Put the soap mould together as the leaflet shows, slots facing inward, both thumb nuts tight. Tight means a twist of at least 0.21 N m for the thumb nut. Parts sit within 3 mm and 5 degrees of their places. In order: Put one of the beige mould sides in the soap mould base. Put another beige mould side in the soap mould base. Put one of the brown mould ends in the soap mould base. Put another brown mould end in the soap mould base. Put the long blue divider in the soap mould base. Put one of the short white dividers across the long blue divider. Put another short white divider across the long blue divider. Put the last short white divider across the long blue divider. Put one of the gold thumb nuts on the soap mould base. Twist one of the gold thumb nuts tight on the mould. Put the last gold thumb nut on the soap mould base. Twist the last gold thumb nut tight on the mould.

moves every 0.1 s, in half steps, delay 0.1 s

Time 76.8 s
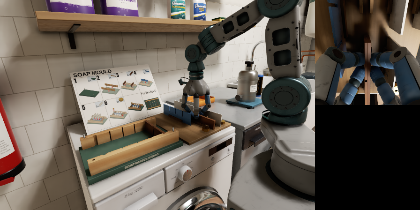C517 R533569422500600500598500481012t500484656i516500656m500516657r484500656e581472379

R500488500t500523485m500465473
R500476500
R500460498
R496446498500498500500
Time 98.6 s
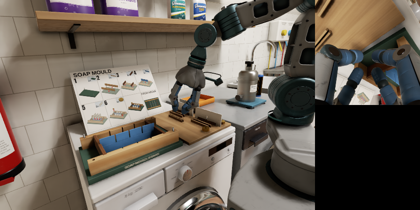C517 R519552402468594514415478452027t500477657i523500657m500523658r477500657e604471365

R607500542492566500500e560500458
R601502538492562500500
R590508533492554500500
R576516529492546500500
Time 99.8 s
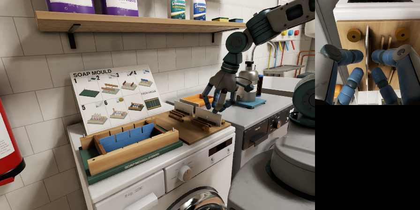C517 R551559414480595523405476517027t500477657i523500657m500523658r477500657e615472354

hold
hold
R500510500498500502500
R500520502496500504500
R500526502496500506500
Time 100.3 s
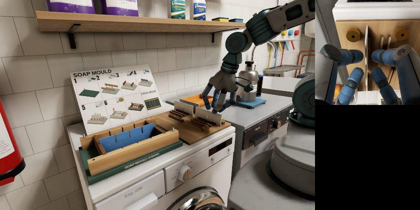C517 R551560414479595522405475517027t500477657i523500657m500523658r477500657e615471354

R502526502496500504500
R502520502498500502500
R500514500
hold
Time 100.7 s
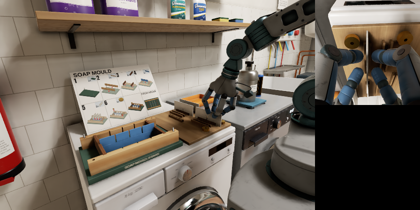C517 R551565414477595520405473518027t500477657i523500657m500523658r477500657e612471356

hold
hold
Rt500504500i495500500m500494500r505500500
hold
Rt500505500i495500500r505500500
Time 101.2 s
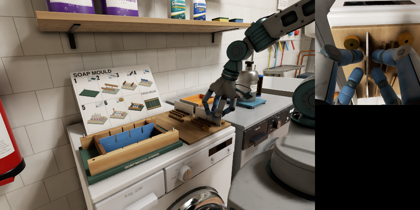C517 R551566414476595520405473518023t500479657i521500657m500521658r479500658e612471356

Rt500505500i495500500m500494500r505500500
Rt500505500i495500500m500494500r505500500
Rt500505500i495500500m500494500r505500500
Rt500505500i495500500m500494500r505500500
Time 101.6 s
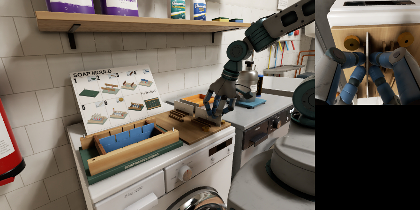C517 R551566414476595520405473518010t500485657i515500658m500514658r484500658e612471356

Rt500499500i495500500m500499499r503500500
Rt500505497i492500496m500491495r508500496
Rt500515491i478500486m500476485r523500486
Rt500524484i466500473m500464473r535500473
Rt500525483i464500470m500462469r537500470
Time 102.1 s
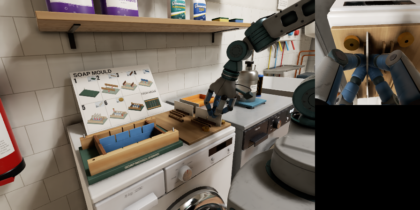C517 R551566414476595520405473518004t500488656i511500657m500511657r488500657e612471356

R500494500t500523484i465500471m500463470r535500472
R500484500t500522485i465500472
R496470498
R486454493
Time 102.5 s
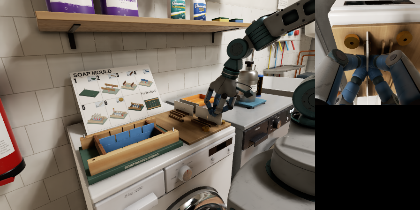C517 R551564414476595520405473518002t500489655i510500656m500510657r490500656e613471355

R473444486
R461440480
R448444473e499498516
R438452466502502498500e488496529
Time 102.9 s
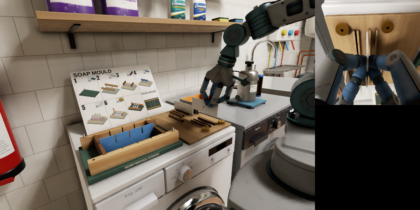C517 R543550410476595520405473518002t500489655i510500656m500510657r490500656e616472355

R427464460
R417482457502500498500
R411494453
R407498448502500498500
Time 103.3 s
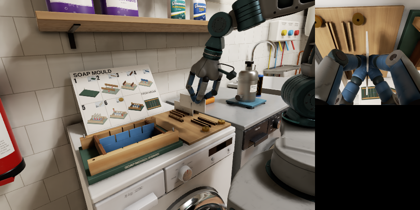C517 R529546402478595522405474518002t500489655i510500656m500510657r489500656e611471362

R402500446502502498500
R399500446
R398500444502500500500
R398500444502500498500
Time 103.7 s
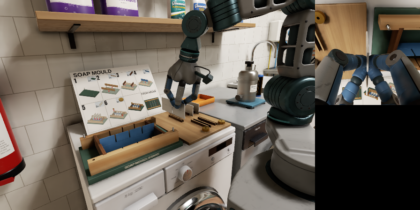C517 R505545389480595523405476519002t500489655i510500656m500510657r489500656e587471370

R398500444502502498500
R400500446t500521487i465500471
R407500448502500500500
R411500451504500500500
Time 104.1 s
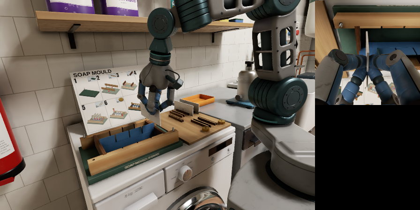C517 R486545379482595524405477520002t500489655i510500656m500510657r489500656e569472369

R417502455
R425502459502500500500
R436500464502502500500
R444502469
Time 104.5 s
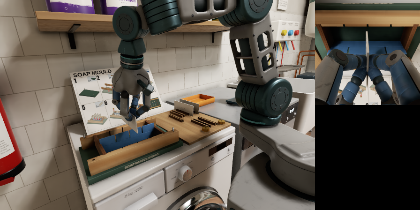C517 R467546368484595525405478520002t500489655i510500656m500510657r489500656e545476362

R454508477
R469512484502500500500
R481514489e481514489
R492512495e496510496
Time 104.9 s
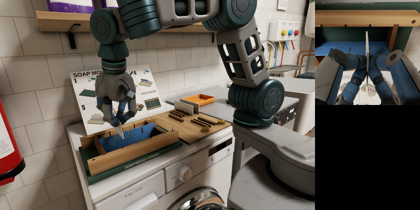C517 R459548364484595526405478521002t500489655i510500656m500510657r489500656e536479359

R500508500e502506500
hold
hold
hold
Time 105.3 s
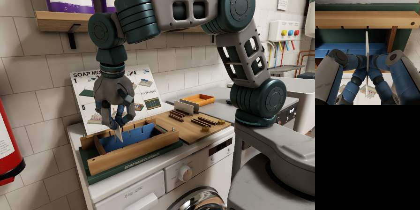C517 R459549364484595526405478520002t500489655i510500656m500510657r489500656e536480358

R500502502498498504500
R498504502496494508500i464501470m500463470r534501473
R500504500
R500506498
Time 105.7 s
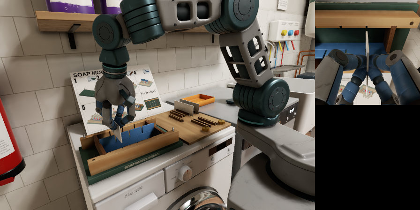C517 R459550364480595525405475518002t500489655i510500656m500510657r489500656e539480360

R500512498498500500500
R502516502
R502518502
R498518498
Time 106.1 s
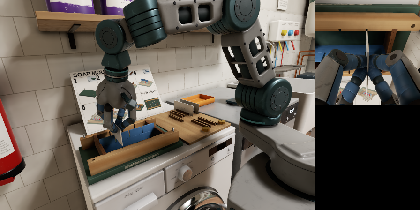C517 R459553364480595524405475519002t500489655i510500656m500510657r489500656e540480360

R500514500
R502510502
hold
hold
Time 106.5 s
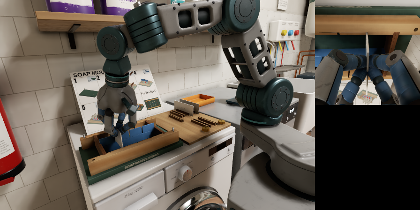C517 R459556364480595524405475519002t500489655i510500656m500510657r489500656e540481360

hold
R500500500
R500504500
R500508500t500520487i464501469m501463469r534501472
R500512500
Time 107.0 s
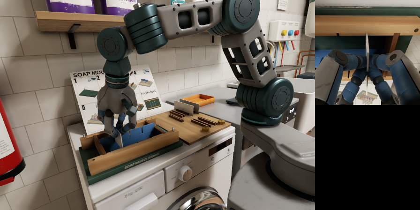C517 R459556364480595524405475519002t500489655i510500656m500510657r489500656e540481360

R500512500
R500512500
hold
Rt500520488i464501469r534501473
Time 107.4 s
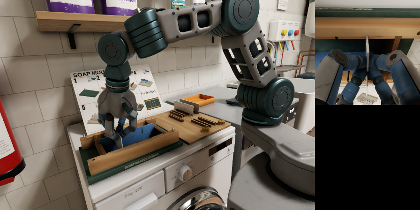C517 R459559364480595524405475519002t500489655i510500656m500510657r489500656e540482360

R500500500
hold
R500502500
R500510500
R502520500498500500500
R502526500
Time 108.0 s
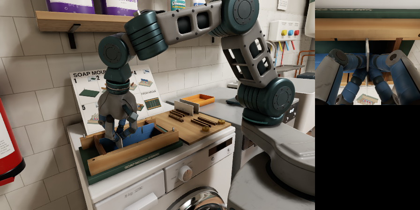C517 R459561364480595524405475519002t500489655i510500656m500510657r489500656e540482361

R502524500i464501469m501462469r534501473
R500514500500500502500i464501469m501462469r534501473
Ri464501469m501462469r534501473
Ri464501469m501462469r534501473
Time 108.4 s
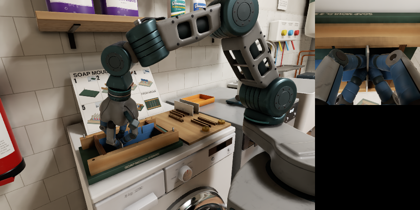C517 R459564364479595523405474519002t500489655i510500656m500510657r489500656e539483361

Ri464501469m501462469r534501473
Rt500515492i471501478m501470478r527501481
Rt500505498i489500494m500489494r510500495
Rt500499500i501500500m500501500r499500500
Rt500497500i503500500m500503500r497500500
Rt500495500i505500500m500505500r495500500
Rt500489501i510500500m500511500r490500500
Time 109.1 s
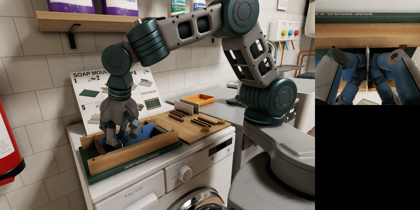C517 R459564364479595523405474519008t500487656i514500657m500513657r486500657e540483361

Rt500488501i511500500m500512499r489500500
Rt500493501i508500500m500508500r492500500
R500498500t500499500i503500500m500503500r497500500
R500490500t500502501m500499501r500500501
